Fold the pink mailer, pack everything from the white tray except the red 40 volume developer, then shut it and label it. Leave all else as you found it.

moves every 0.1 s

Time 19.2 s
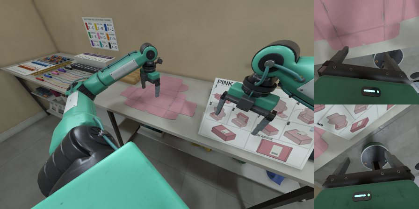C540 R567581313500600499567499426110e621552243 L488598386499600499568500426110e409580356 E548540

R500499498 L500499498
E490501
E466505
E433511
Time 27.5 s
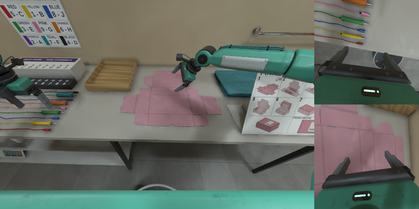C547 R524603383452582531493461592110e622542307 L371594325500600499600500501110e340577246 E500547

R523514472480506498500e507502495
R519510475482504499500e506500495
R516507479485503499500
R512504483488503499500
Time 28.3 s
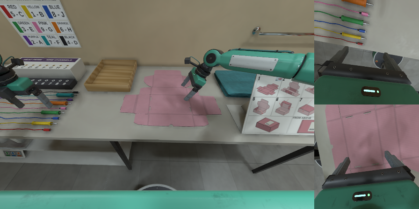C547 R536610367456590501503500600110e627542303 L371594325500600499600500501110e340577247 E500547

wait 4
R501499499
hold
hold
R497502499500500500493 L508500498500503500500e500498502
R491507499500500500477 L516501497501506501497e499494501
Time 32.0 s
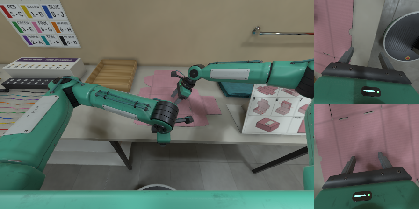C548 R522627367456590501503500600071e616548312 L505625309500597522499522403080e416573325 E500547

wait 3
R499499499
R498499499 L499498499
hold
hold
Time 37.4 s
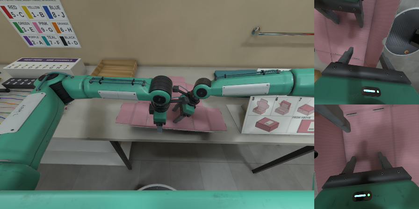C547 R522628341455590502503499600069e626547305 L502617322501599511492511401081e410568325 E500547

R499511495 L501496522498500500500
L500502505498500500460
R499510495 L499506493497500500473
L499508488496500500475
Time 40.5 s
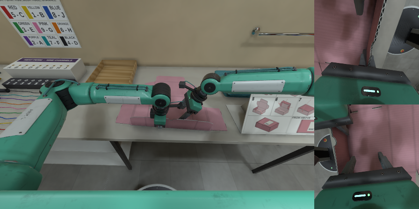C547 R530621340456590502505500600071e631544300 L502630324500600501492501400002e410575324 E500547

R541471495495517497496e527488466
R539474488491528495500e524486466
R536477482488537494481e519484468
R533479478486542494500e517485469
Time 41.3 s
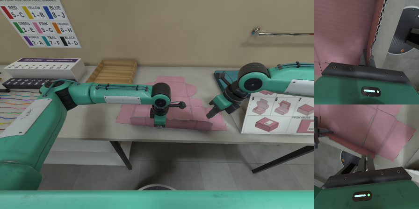C547 R557605321477597507590518540006e648534273 L502630324500600501492501400002e409575324 E500547

R512513466487542493494e505508494
R505527475489535494500
R500536485491526496500
R496535499495514498500
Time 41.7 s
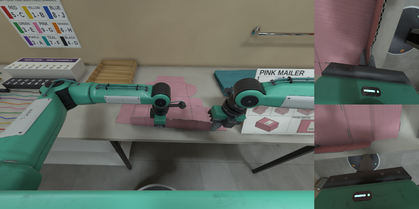C547 R559617312486599501599514493000e649538274 L502629324500600500492500400002e409575324 E500547

R496528512498505499500e493515520
R498517525500501501500
R498508532500500503500
R491501535501500507500
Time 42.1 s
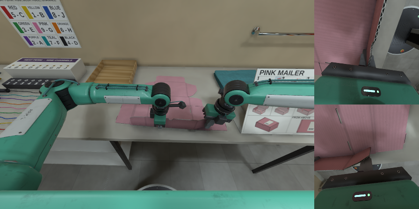C547 R558623323484599500598516491000e646542281 L502630324500600500492500400002e409575324 E500547

R482500533502500511500
R473500525502500515500
R466499517502500517500
R462499506502500517500e494507510
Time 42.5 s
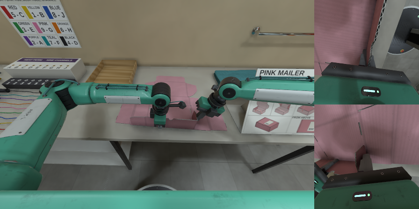C547 R546623332463593502593537491000e643546285 L502629324500600500492500400002e409575324 E500547

R462499497502500515500e495506509
R466499488501500511500
R473500483500500506500
R482500484500500503500
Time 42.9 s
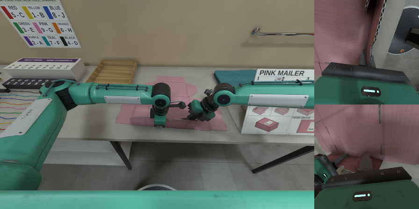C547 R534624328452587503587548492000e641548289 L502630324500600500492500400002e409575324 E500547

R491500489
R498500497
R503500504
R513500513499499497500
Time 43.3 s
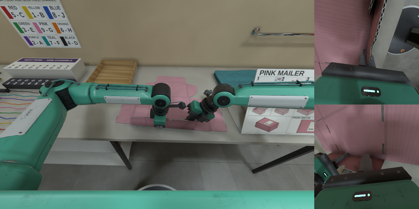C547 R534623328451587504587549492000e641548289 L502630323500600501491501400002e409575324 E500547

R523500519499500494500
R530500516499500491500
R534500512499500488500e503489494
R533498513499500486500
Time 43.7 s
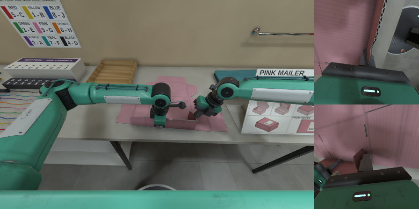C547 R547623334464593502593536492000e642546287 L502630324500600500491500400002e409575324 E500547

R529496517499500486515
R523495524499500487500
R516494530499500489540
R509496531499500491500
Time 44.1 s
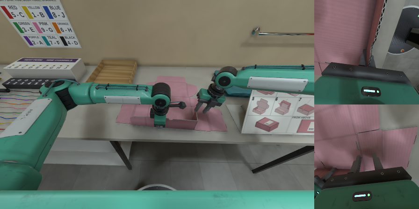C547 R555621345480598501598520491040e639542290 L502629323500600500491500400002e409575324 E500547

R505498529500500492530e481491520
R502501527500500493500e481493520
R501503526500500493530e480495520
R500504526500500494500e479496520
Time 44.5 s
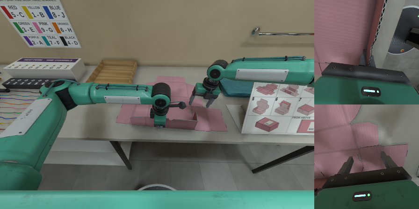C547 R557622354489599500599511491087e631539298 L502630323500600500491500400002e409575324 E500547

R500505525500500494517
R500508523500500495500
R500511520500500496500
R500511515
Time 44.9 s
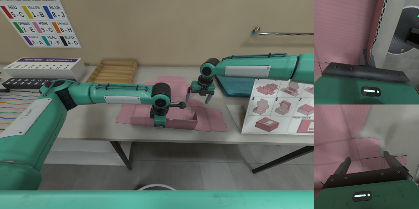C547 R557625365497600500600503491104e624539305 L502629323500600500491500400002e410575324 E500547

R500509509
R500505504
R500501502500500500500
hold
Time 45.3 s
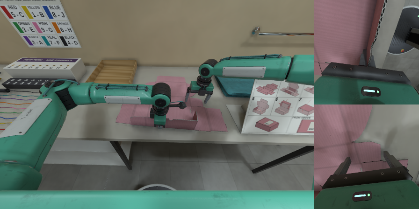C547 R557627367497600500600503491104e622541307 L502629323500600500491500400002e409575324 E500547

hold
hold
hold
hold
R500501501
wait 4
R500503501
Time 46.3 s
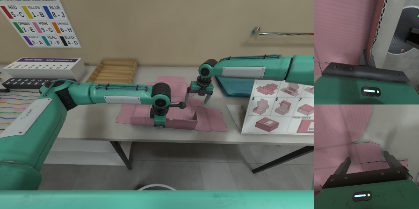C547 R557628367497600500600503491104e622541307 L502629323500600500491500400002e409575324 E500547

R500505501500501500500
R500505501
R500504501
R500505501
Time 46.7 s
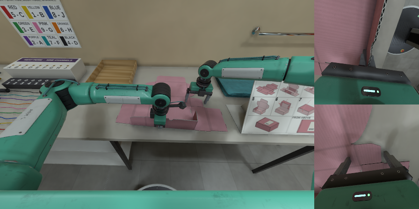C547 R557629367497600500600503491104e622542307 L502629323500600500491500400002e409575324 E500547

R500505500501500501500
R500500500500500500500
hold
R499500500
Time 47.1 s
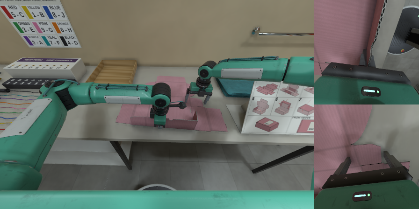C547 R557630368497600500600503491104e622542308 L502629323500600500491500400002e409575324 E500547

hold
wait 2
R498500500501500501500
R496501500
R493501501
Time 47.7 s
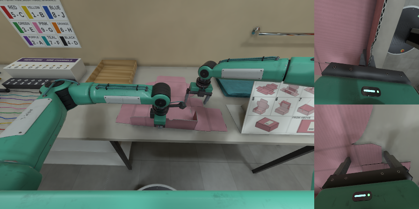C547 R556630368496600501599504491104e622542308 L502630323500600500491500400002e409575324 E500547

R490501501
R492501501
hold
hold
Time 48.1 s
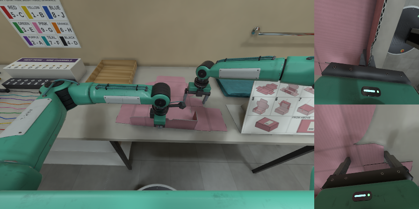C547 R555630368497600501600503491106e620542309 L502630323500600500491500400002e409575324 E500547

R496498499
R496496499
R495493499
R495491499
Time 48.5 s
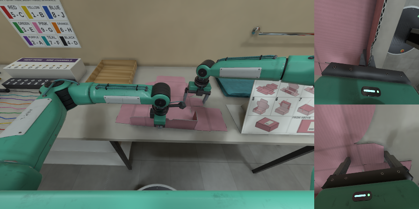C547 R554628368497600501600503491106e620542308 L502629323500600500491500400002e409575324 E500547

R494489499
R493487499
R492486499
R491486499
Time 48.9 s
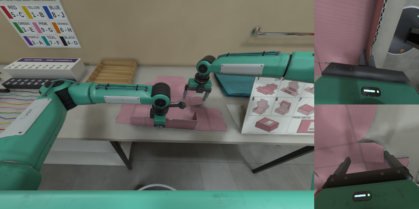C547 R553623368497600501600503491105e620540308 L502629323500600500491500400002e409575324 E500547

R489486499
R489487499e493492503
R491493499e495494502
Re497499502
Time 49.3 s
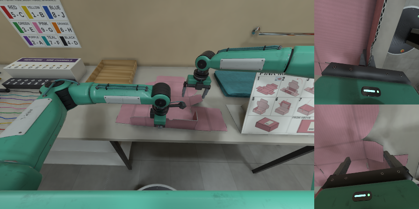C547 R551618368497600501600503491105e619536308 L502629323500600500491500400002e409575324 E500547

hold
hold
R504506498500501504500
R511511497500501506500
R513517498
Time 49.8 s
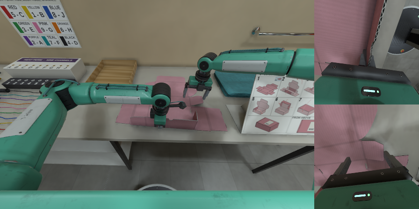C547 R553621368494600501599506490104e622539307 L502630323500600501491500400002e410575324 E500547

R510519499
R504518500
R500512500
R496502500
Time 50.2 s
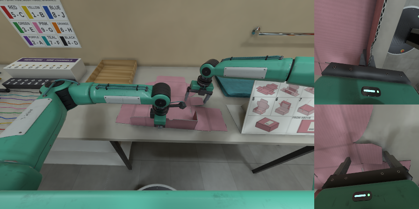C547 R556628368492600501599508490104e623543306 L502630323500600501491500400002e409575324 E500547

R493493500
R491485501
R490481501
R485479501
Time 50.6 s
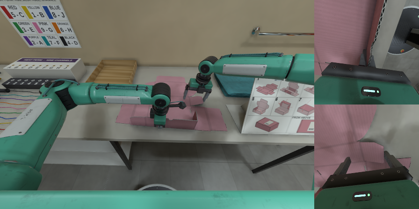C547 R553624368493600501599507490105e622541307 L502630323500600501492500400002e409575324 E500547

R479480501500500501497e487489507
R472484502
R468489503499500501474
R470495503495499502500
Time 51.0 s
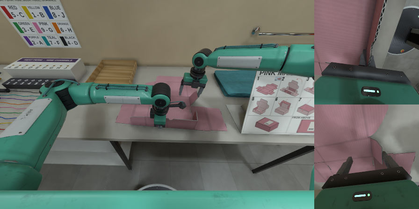C547 R543616369493600501599507490081e615537311 L502630324500600501492501400002e409575324 E500547

R475501502491499502472
R479508503490499502500
R482515502490499501493
R485521502493500501500e480513513
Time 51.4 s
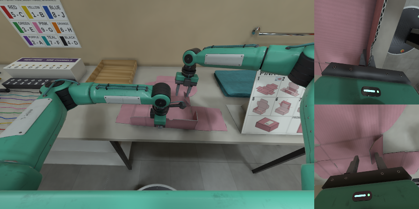C547 R534619370491599487599508491050e606541317 L503630323500600501492501400002e410575324 E500547

R487524502
R491521501
R496516500
R498508500
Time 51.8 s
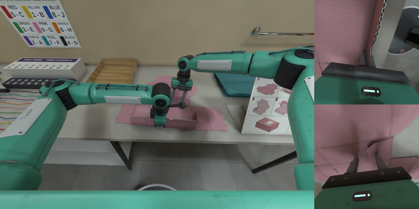C547 R530626370491598484599508490050e602545320 L503630323500600501492500400002e410575324 E500547

R500502500
R502494499
R506485499
R513477499
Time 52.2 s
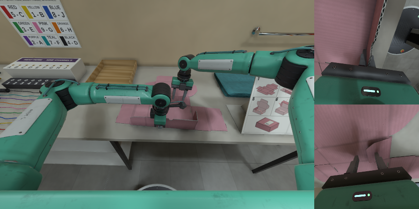C547 R531624370491598484599508490050e603544319 L503630323500600500492500400002e410575324 E500547

R520475498499499500497
R526480498497499500500e514491491
R528489498493500499487e510497494
R527503501484500499500e495511505
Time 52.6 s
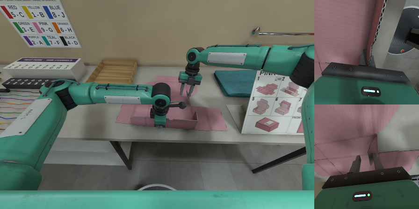C547 R541616369491598480599507490037e609541316 L502630323500600501491501400002e409575324 E500547

R524513504476499498493e479524515
R519517505475499498500e470527519
R514513503479499498500
R508507501488499499500
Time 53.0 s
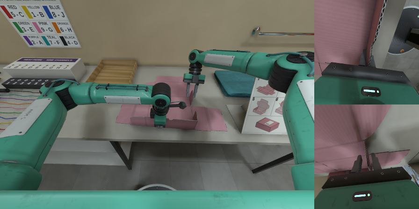C547 R549622370493586449599502490030e600550321 L503629323500600500492500400002e410575324 E500547

R503502500
hold
hold
R500501501500500499500
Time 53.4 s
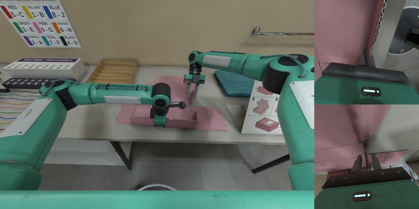C547 R550622371494584446600501490030e598551322 L502630323500600501492501400002e410575324 E500547

R501501502500499498470
hold
hold
hold
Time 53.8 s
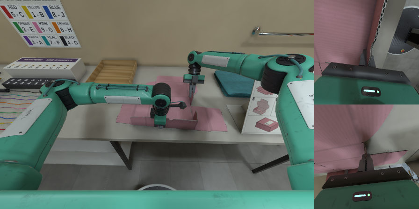C547 R550623371495584446600500491003e597551323 L503630323500600501491501400002e410575324 E500547

hold
R501498498505500499500
R501496496511500498500
R501494494519500497500
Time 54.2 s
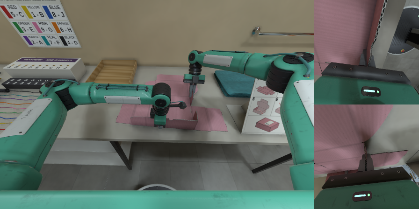C547 R550622371495587450600500491002e601549321 L503630323500600501491501400002e410575324 E500547

R502493491525500497500e532472480
R502493489528500497500
R501494488528500496500
R501496488528499496500
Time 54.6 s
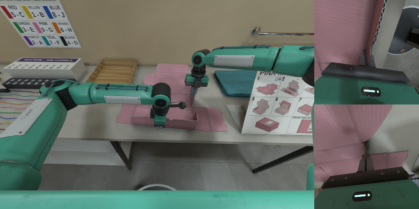C547 R550619367498599484600500490003e615537311 L503630323500600501491501400002e409575324 E500547

R501497488528499496500
R501499487528499497500
R501501486527500496500e514489485
R501503485527500496500e510493489
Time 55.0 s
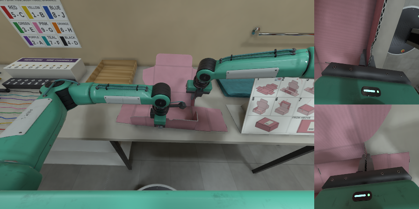C547 R549616363502596526600500491003e624531303 L503630324500600501491501400002e409575324 E500547

R501505485526500496500e507501494
R501507486525500497500e505511499 L499512500
R501509487523500497500e505524504
R501510489519500497500e505532506
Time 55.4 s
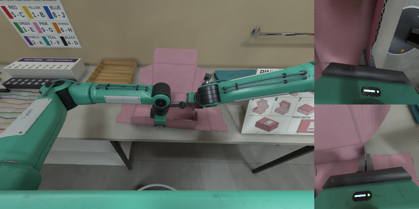C547 R549616357506574567600500491002e627535302 L503630324500600501491501400002e410575324 E500547

R501510491515500498500
R501510493511501498500
R501510495508501499500
R501509496505501499500
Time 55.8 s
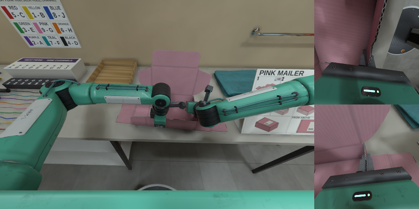C547 R548617355507558581600500491002e627545304 L503630324500600501491501400002e410576324 E500547

R502509498503500499500e502515501
R502508499
hold
hold
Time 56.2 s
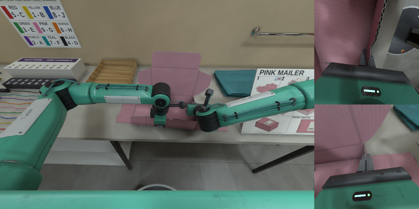C547 R548617354507552585600500492002e628548304 L503629324500600501491501400002e410575325 E500547

R502508500
R502509500
R502510500
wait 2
R502511500
hold
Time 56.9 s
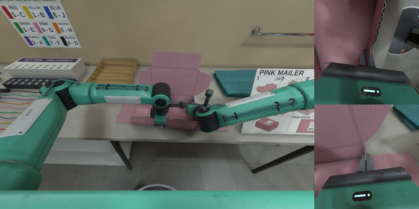C547 R548617354507552585600500492002e628548305 L503629324500600501491501400002e410575325 E500547

hold
L499509500499499501522
L499505500
L499498500
L499488504
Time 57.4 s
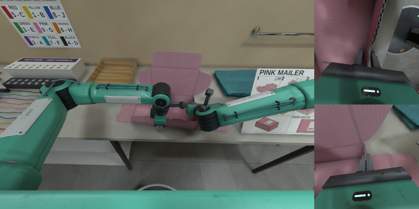C547 R548617354508553585600500491002e628548304 L502629324499600500492500400024e410575325 E500547

R501510500 L499470502
R501509500 L499456501500500499503
L500447505
L501443510499500500508
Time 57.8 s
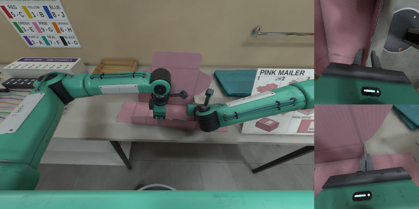C547 R548617353508553585600500491002e628548304 L502616324500600500492500400027e409567325 E500547

L504439516498500501500
R501510500 L507438522497500501509e511456502
L509437526497501500500e513442499
L510436527497501500508e515441496
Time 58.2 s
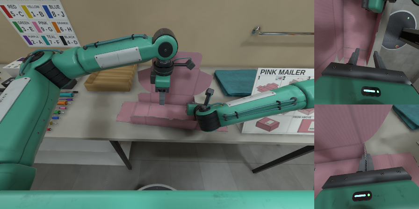C547 R548617353508553585600500491002e628547304 L504590332499600497492497400044e414548326 E500547

L510435528e519442493
L511437528498500500509e523448491
L513441530497500500500e529448488
L516449534497501500509e537460490
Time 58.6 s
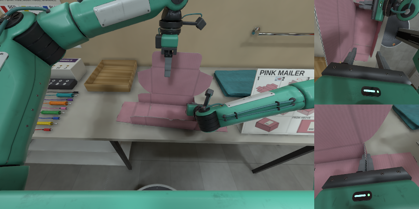C547 R548618353508553585600500491002e628548304 L509563344499600493491493401061e423525322 E500547

L518464542498501500500e545473493
L519481548498500501504e551486495
L516501544498500501500e546500499
L513518534e534512503
